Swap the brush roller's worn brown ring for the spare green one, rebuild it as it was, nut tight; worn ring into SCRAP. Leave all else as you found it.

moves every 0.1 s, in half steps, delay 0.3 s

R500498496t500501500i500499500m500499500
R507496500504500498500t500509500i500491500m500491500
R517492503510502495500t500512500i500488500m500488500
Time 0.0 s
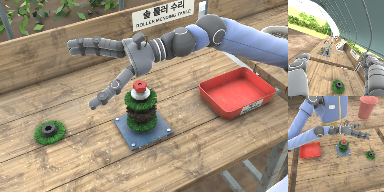C542 R461614399407507464463472589152t500408677i515590678m485590678e631656467

R525490506514504492500t500511500i500489500m500489500
R529492506516504489500t500509499i500490499m500490499
R529492506521504485500t500507499i500489499m500489499
R529492506527504484500t500506500i500489500m500489500
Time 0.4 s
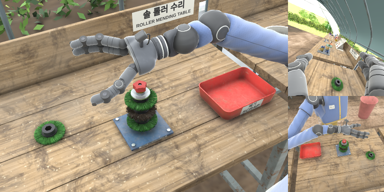C542 R464614400407511465463469588140t500418677i515580679m485580679e632653467

R526492507528504482500t500506500i500488500m500488500
R526494507529504480500t500507500i500488500m500488500
R529496506530504479500t500508500i500488500m500488500
R529496506531502477500t500508500i500488500m500488500
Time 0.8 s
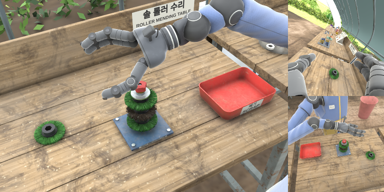C542 R471613403408526471462458583119t500427677i515567678m485567678e635640471

R527496505532502475500t500509500i500488500m500488500
R525498506533500473500t500509500i500488500m500488500
R525500506534500472500t500509500i500489500m500489500
R526502504533498469500t500509500i500495500m500495500
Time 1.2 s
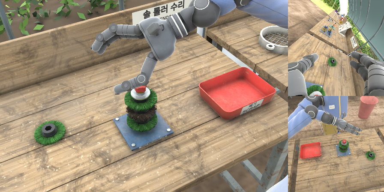C542 R477613405413545481457447573095t500436677i515553678m485553678e631624475

R524502503530498471500t500509500i500496500m500496500
R520500503524498477500t500511500
R515502502520498479500t500501500e473432497
R513504501518496478500t500506499i500493499m500493499e491412492
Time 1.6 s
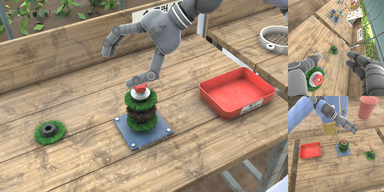C542 R483614408424565494444441558074t500446677i515543678m485543678e619606478

R516502501518496478500t500505500i500499500m500499500e500406488
R516502501520496479500t500508499i500495499m500495499e502404485
R516504501520496479500t500502500i500503500m500503500e504402482
R518506502518494478500t500501500e503406476
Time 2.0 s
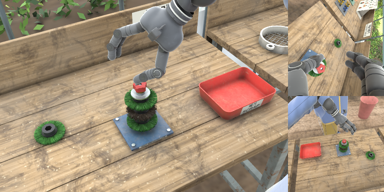C542 R487616409435576502434442548063t500453676i515539678m485539678e612589478

R520508505518494476500e503406473
R522510507518494476500e500408469
R523510505518494476500e496416469
R523512505515496476500e494428472
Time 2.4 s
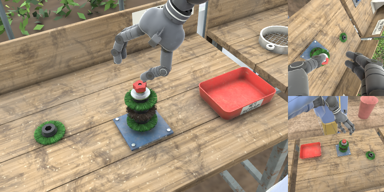C542 R492618411447584511424447537060t500458676i515540678m485540678e611567474

R523512505513496480500e494442475
R520510505510496485500e500462481
R517508503506498490500e505478489
R509504501504498493500e506482490
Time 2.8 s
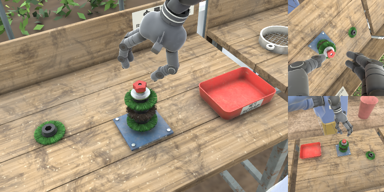C542 R497621413462590520414457528060t500458676i515541678m485541678e610547467

Re510482492
R500498496e512486491
Re513490494
hold
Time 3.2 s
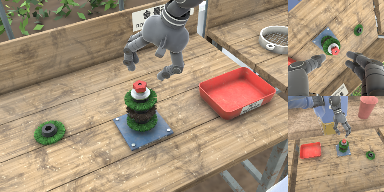C542 R500623415468592523410463524060t500458676i515541678m485541678e609539463

hold
hold
hold
hold
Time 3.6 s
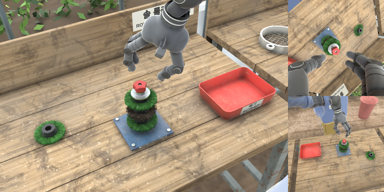C542 R500623414468592523410463524060t500458676i515541678m485541678e610536461

hold
R499496494
hold
R500496496
R500496496
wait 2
R499498497
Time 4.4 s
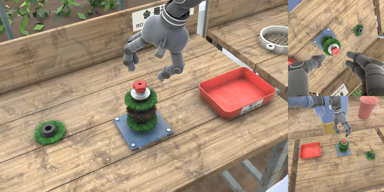C542 R500623414468592523410463524060t500458676i515541678m485541678e610536461

R498498499 B499500500
R496498500 B497499500
R493496500 B496499500
R492496502 B495499500
R488498504 B493498500
R485498505 B492498500
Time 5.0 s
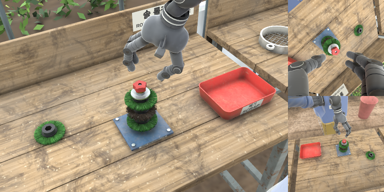C542 R500623414468592523410463524060t500458676i515541678m485541678e610536461

R486498508 B491498500
R483498508 B490497500
R480498509e496504502 B489497500
R479498511 B488497500
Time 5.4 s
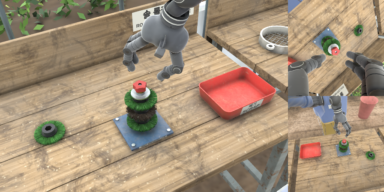C542 R500623414468592523410463524060t500458676i515541678m485541678e611536459

R476496511 B487497500
R476496511 B486497500
R475498513 B485496500
R474498512 B485496500
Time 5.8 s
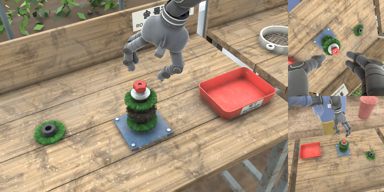C542 R500623414468592523410463524060t500458676i515541678m485541678e613537457

R474496515 B485496500
R472496515 B484496500
R473498514 B484496500
R474498512e490504501 B484496500
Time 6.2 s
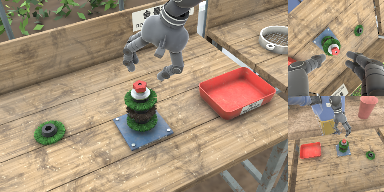C542 R500623414468592523410463524060t500458676i515541678m485541678e615538454

R473498514 B484496500
R474496515 B485496500
R474496515 B485496500
R474498515 B485496501
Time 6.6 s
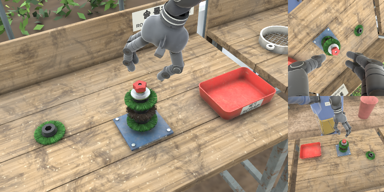C542 R500623414468592523410463524060t500458676i515541678m485541678e618538450

R475498513 B485496501
R476496511 B486497500
R479496511 B487497500
R479498511 B488497500
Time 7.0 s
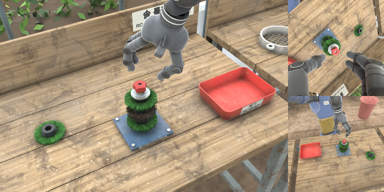C542 R500623414468592523410463524060t500458676i515541678m485541678e620539447

R480498509 B489497500
R483498508e496500500 B490498500
R487498506 B491498500
R486496503 B493498500
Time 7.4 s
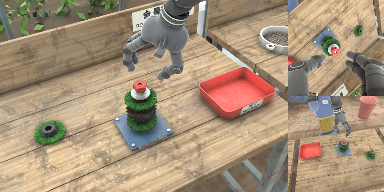C542 R500623414468592523410463524060t500458676i515541678m485541678e622540444

R489496503 B494498500
R491498504 B495499500
R494498501 B496499500
R497496498
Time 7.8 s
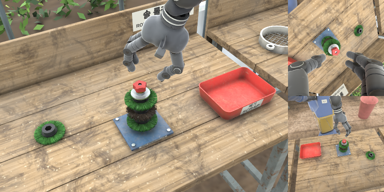C542 R500623414468592523410463524060t500458676i515541678m485541678e623540441

B499500500
hold
R498498496
hold
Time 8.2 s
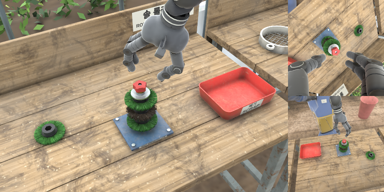C542 R500623414468592523410463524060t500458676i515541678m485541678e624540440

hold
hold
R493508503497496493500t500505500i500496500m500496500e494490494
R485520509493490484500e479476485
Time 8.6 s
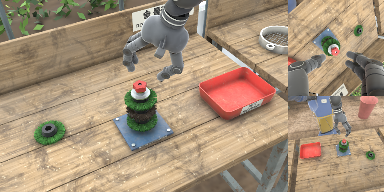C542 R500623414468592523410463524060t500458676i515541678m485541678e624540440

R480526513490490478500i500496500m500496500e462470478
R480530513486490473500t500503500e449472475
R483528513483490471500t500508498i500494499m500494499e441472470
R484530511482492472500t500502500i500499500m500499500e437474468
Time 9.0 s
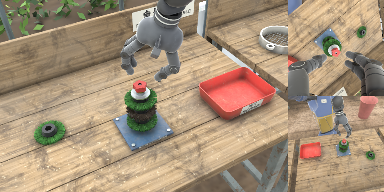C542 R498626415474595518407471521054t500462676i515538678m485538678e621537438

R486534508485494479500t500499501e441478470
R492538505489494484500t500496501e449484475
R497532501494496491500e469500490
R500522500
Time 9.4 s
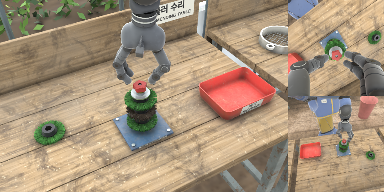C542 R495634418494600504402493517045t500467676i515534677m485534677e608530431

R502512497500500500500
hold
hold
hold
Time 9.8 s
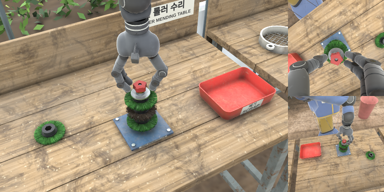C542 R494641419500600500401500515050t500463676i515535678m485535678e601528428

R499496497t500504500i500497500m500497500
Rt500512500i500489500m500489500
hold
Rt500512500i500489500m500489500
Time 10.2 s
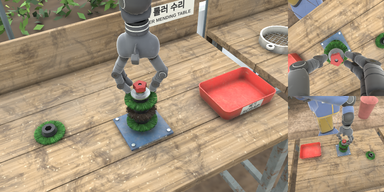C542 R494641419500600500401500514050t500463676i515535678m485535678e601529428

Rt500510500i500489500m500489500
Rt500506498i500498499m500497499
Rt500510495i500496498m500493497
Rt500516492i500492496m500488495
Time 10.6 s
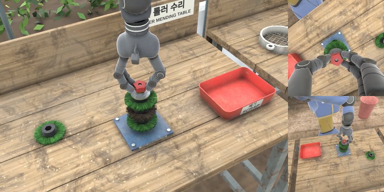C542 R494641419500600500401500515028t500475677i515524678m485526678e601529428

R498498496500494500500t500517492i500491496m500487495
R498496496500460500500t500518492i500490496m500487495
R497494498500422500500t500518493e494480487
R497494498501404498500i500491497m500488496
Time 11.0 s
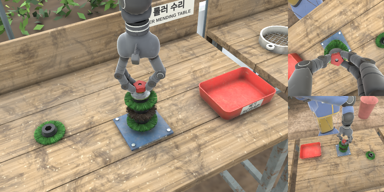C542 R495641419500600500401500514024t500476676i515521677m485524677e601529428

R495494497502400501500e494476480
R495494497502402501500m500489497
R496494495500402500500e494478480
R496494495500400500500
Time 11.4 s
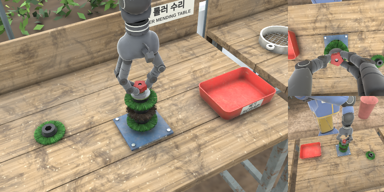C542 R495641419501600500409501458023t500476676i515521676m485522676e600525426

R494496494500400500500e492476479
R494496494500402500500e490474475
R493494493500402500500e490474475
R494494491500400500500e490476475
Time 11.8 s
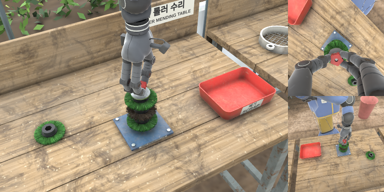C542 R495641420500600500462500408023t500476676i515520676m485522677e600519421

R494496491502400501500e491476473
R494496491500400500500e491476473
R495496490500398500500e487476471
R495496490500398500500e489476469
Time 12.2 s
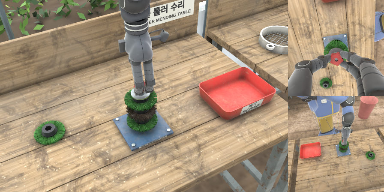C542 R494641420501600500535500406022t500476676i515520676m485521677e598513415

R497496489500398500500e487476468
R497496489500396500500e485476467
R497496489500396500500e486476465
R498496487500398500500e484478464
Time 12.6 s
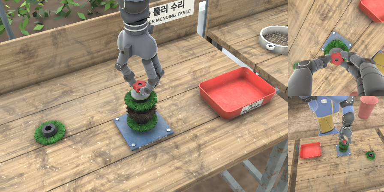C542 R494641420500600500590500456022t500477676i515521676m485521677e596506408

R500496488500402500500
R502496489500404500500e492490483
R501496491500406500500e497500498
R503496492500406500500i500488496m500489496e497504505
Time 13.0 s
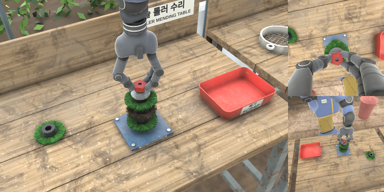C542 R493641420500600500595499532022t500478675i515523677m485522677e593500399

R503496492500406500500e499504506
R501496494500408500500e499506506
R501496494500406500500e499506506
R500496496498406499500e499506506
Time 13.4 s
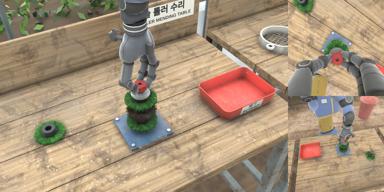C542 R494641419500600501551499586022t500479675i515523677m485523677e593498396

R500496496498432499500e496506507
R499496497500470500500
R498496496500492500500
hold
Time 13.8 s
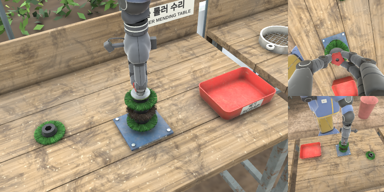C542 R494641419500600500485500599022t500479675i515523677m485523677e593498396

Rt500514493
Rt500507497i500494498m500495498e500510512
Rt500499500i500501500m500501500e503514518
R498496496500502500500t500499500i500502500m500502500e503516521
Rt500498500i500503500m500503500e502516523
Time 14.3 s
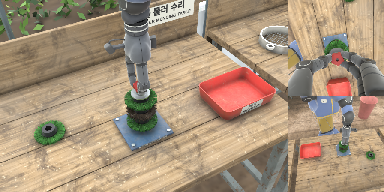C542 R494641419500600500478500598022t500479675i515523677m485523677e593498396

R499496497500504500500t500497500i500504500m500504500e503518525
R499498497500508500500t500489500i500510500m500509500e505520526
R498498496500534500500t500488501i500511501m500512501e510540551
R499496497500570500500i500507501m500512501e513552562
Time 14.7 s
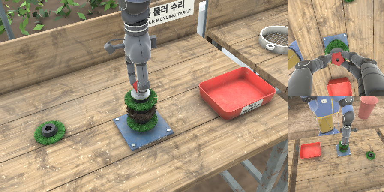C542 R494640419500600500479500598026t500477675i515525677m485525677e594500399

R500498500500592500500m500504501
R499498497500598500500m500499500
R498496496500598500500t500499500
R498498496500596500500
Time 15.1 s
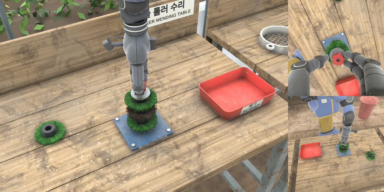C542 R494640419500600500507500600048t500465676i515535677m485536678e597507409

R499498497500596500500e500528526
R500498500500598500500
R498496499500598500500
R499498497500598500500
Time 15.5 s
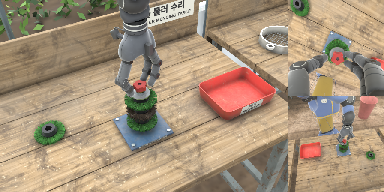C542 R493640419500600500573500568050t500464676i515536678m485536678e599515417

R499498497500598500500e499528521
R501498498500598500500
R501496498500596500500
R501498498500596500500e497528520
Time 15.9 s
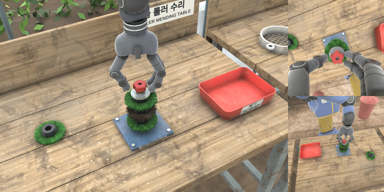C542 R493640419500600500600500499050t500463676i515536678m485536678e600521422

R501498498500598500500
R499498497500598500500
R501498498500598500500e496528518
R501498498500596500500
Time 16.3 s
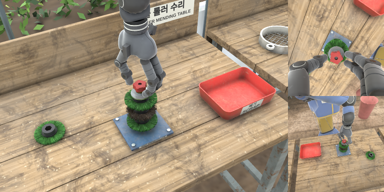C542 R494640419500600500573500431050t500463676i515536678m485536678e600526426

R502498497500596500500
R502498497500594500500e499524513
R500496496500592500500
R500496496500594500500
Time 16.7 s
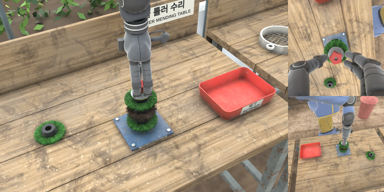C542 R494640420500600500506500400050t500463676i515536678m485536678e601532430

R500498496500592500500e497522512
R502498497500588500500
R500496496500586500500e499494497
R500498496500590500500e500488493
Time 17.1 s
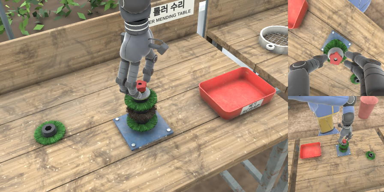C542 R494640419500600500438500421050t500463676i515536678m485536678e601537433

R499496494499592502500
R500498496500568500500
R501498498500530500500
R499498497
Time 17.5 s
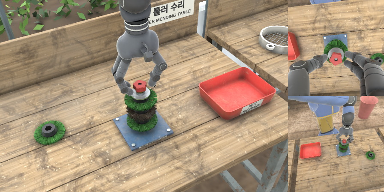C542 R494640419500600500402500478050t500463676i515536678m485536678e601536433

hold
hold
Rt500509500i500491500m500491500e500492496
Rt500512500i500489500m500489500e499484490
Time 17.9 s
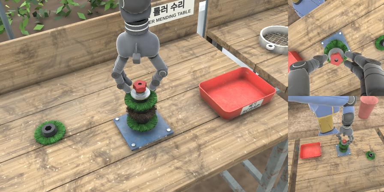C542 R494641419500600500400500509050t500463676i515536678m485536678e601539434

R499496497500498500500t500512500i500489500m500489500e499484490
Rt500512500i500489500m500489500e499484490
R499496497500494500500t500501500i500501500m500499500
R500498496500490500500t500505498i500499499m500498499e499510506
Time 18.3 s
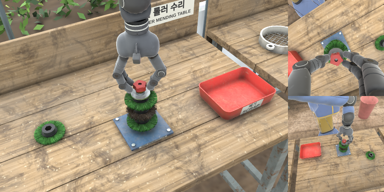C542 R494640419500600500400500509033t500472676i515528678m485528678e601537433

R499498497500466500500t500509496i500497498m500495497e500512507
R499498497500432500500t500512495i500493498m500492497
R498496496502412501500t500513495i500492498m500491497
R498496496502406501500i500494498e497480486
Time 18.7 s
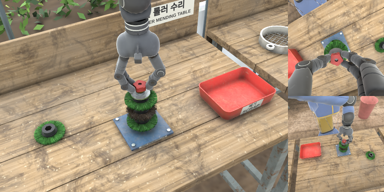C542 R494641419500600500400500501027t500475677i515524677m485525678e601535432

R498496496501406498500t500515495i500492498m500489497
R497496498501406498500i500493498
R495496497500404500500m500490497e497480486
R496496495500404500500t500516494
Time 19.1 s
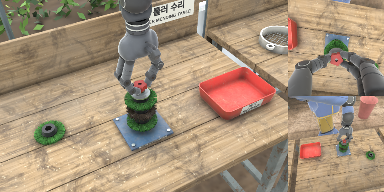C542 R495641420500600500420500440024t500476676i515521677m485523677e601532430

R496496495500402500500e496476483
R494496494500400500500
R494496494502400501500
R495496492500400500500e495476478
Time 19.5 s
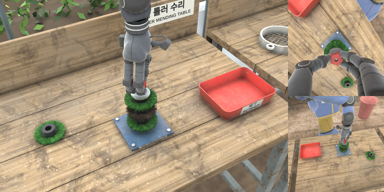C542 R494641420501600500480500402023t500476676i515520677m485522677e601527427

R495496492500400500500e493472474
R495496492500400500500e493474477
R496496491500402500500e494476480
R496496491502402501500e493476477
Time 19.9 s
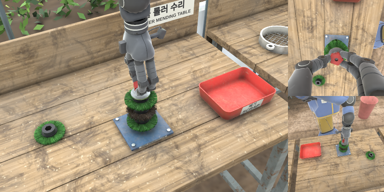C542 R494640420501600500552500415023t500476676i515520677m485522677e600521422

R497496489502400501500e493476474
R499496490500400500500e493478474
R499496490500400500500e491478476
R499496490500400500500e491476473
